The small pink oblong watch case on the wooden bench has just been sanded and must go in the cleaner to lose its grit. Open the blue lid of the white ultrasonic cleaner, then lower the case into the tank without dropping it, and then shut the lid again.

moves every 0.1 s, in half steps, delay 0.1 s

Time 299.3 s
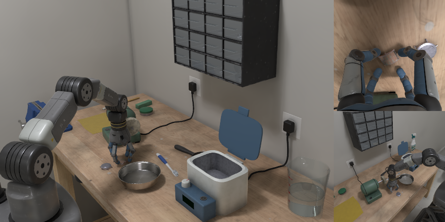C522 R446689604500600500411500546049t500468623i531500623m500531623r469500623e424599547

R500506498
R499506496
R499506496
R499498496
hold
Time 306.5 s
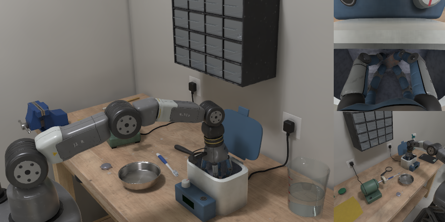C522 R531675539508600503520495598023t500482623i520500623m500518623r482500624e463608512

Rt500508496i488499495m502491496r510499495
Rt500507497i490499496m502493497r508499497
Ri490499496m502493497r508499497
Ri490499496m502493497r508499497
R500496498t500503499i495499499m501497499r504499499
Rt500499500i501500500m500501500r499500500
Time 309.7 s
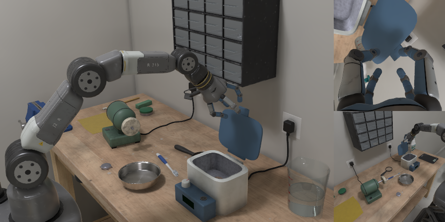C522 R543617545562574525569433527050t500468623i532500623m500531623r468500623e443575505

Rt500481500i520500501m500491501r480500501
Ri520500501m500490501r480500501
Ri520500499m500491500r480500499
Ri520500497r480500497
Ri520500495r480500495
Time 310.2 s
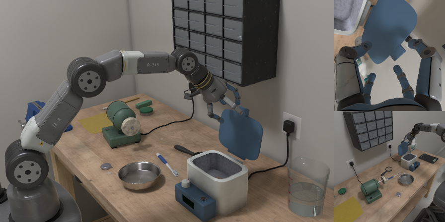C522 R543618545562574525569433527057t500449623i556500624m500519624r444500624e443574505

Ri520500494r480500494
Ri519500492r481500492
Ri515500493r484500493
Ri512500494r488500494
Ri508500496r491500495
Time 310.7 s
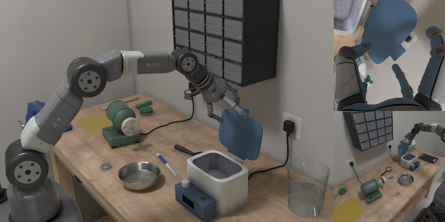C522 R543618545562574525569433527054t500449623i584500615m500516624r416500615e443574505

Ri507500497r492500496
R502498498i506500497r493500496
R509500505502500498500i506500496r493500495
R520502513i506500495
R536504522501498496500
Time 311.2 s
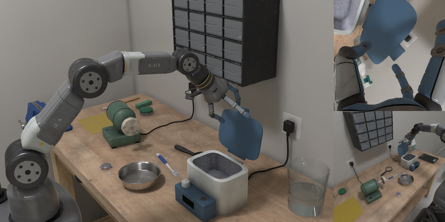C522 R544618546563574525569432527054t500449623i594500609m500516624r404500608e444575506

R548508528501498494500
R541512525501498494500
R527516518501498496500
R511524506
R498530498502500498500
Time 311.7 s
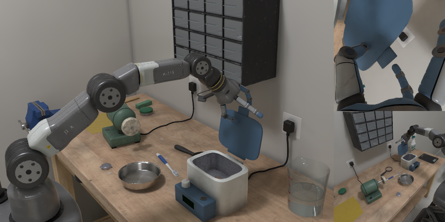C522 R554622552565571527566430528054t500449623i597500608m500516624r402500607e454588510

R486524490
R475512482
R458498471500502500500
R442494461
R435498454500502500500
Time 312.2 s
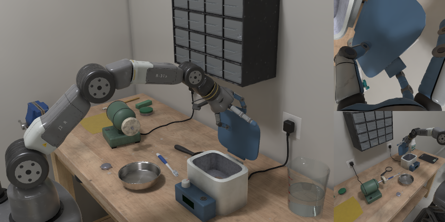C522 R548626548566570527565429527054t500449623i597500608m500517624r402500607e448580508

R437506454500504502500
R447520452499506504500
R457532453497506509500
R456544455497504509500
R450554458497504509500
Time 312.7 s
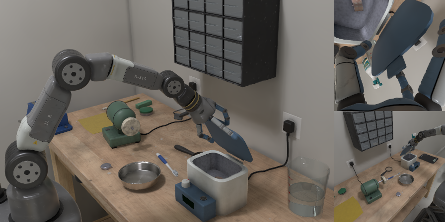C522 R533631536565573523568431525054t500449623i597500608m500517624r402500607e436568501

R453564465497504509500
R465572474497502509500
R478572481497502507500
R488564488497502507500
R493548495
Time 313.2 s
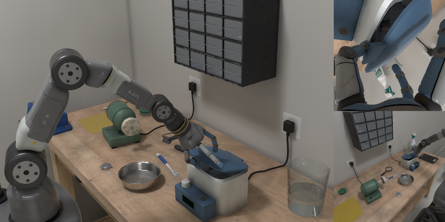C522 R524650529560577520573437524054t500449623i597500608m500517624r402500607e435567499

R497532496
R500516498500500502500
R500506498
hold
R498502498
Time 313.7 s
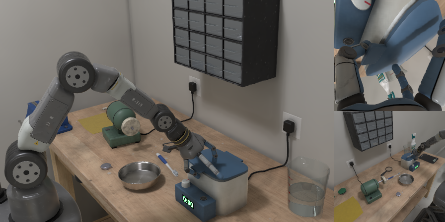C522 R524656528559579519575438524055t500448623i597500608m500517624r402500607e438569501

R498502498
R500502498
R500502498t500501499
hold
R498500498
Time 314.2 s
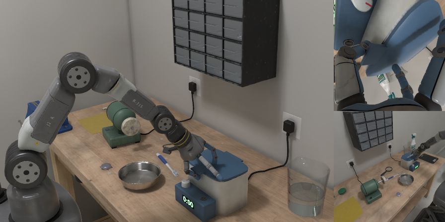C522 R524658528559579519575438524054t500449623i597500608m500517624r402500607e439570501

R498502498t500499501
R500502498
R500500498
hold
Rt500501500
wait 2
R486498490t500489500i466500516m500539501r534500517
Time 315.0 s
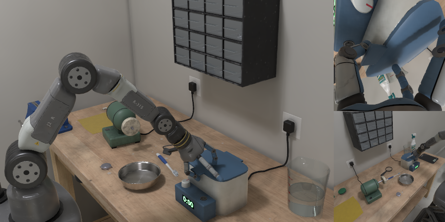C522 R524658529559579519575438524055t500448623i597500608m500517624r402500607e439570501

R472496480500502500500m500546500
R458488471500504500500r529500512
R447480463498504502500i486500504
R446458461498504502500
R449436462499506504500i498500500r502500500
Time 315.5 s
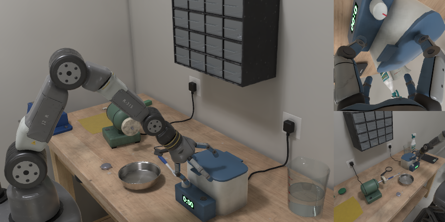C522 R515656523559579518576439523108t500438623i564500623m500559624r435500623e433566498

R453422464499506506500
R455422465497504507500
R467440473499504504500
R479462483
R490482492
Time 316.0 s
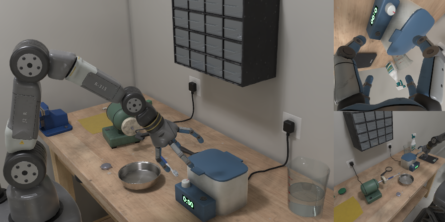C522 R503639515556581515579442520111t500437623i562500623m500562624r437500623e414558492

hold
hold
hold
hold
hold
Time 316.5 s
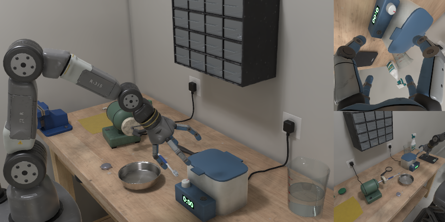C522 R502637514556582514579442520111t500437623i562500623m500562624r437500623e411558491

hold
hold
hold
hold
hold
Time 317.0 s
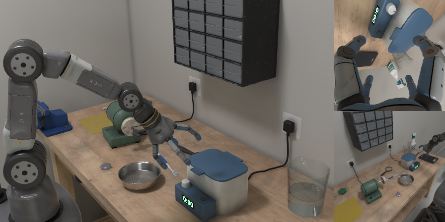C522 R502637514556582514579442520111t500437623i562500623m500562624r437500623e411558491

done
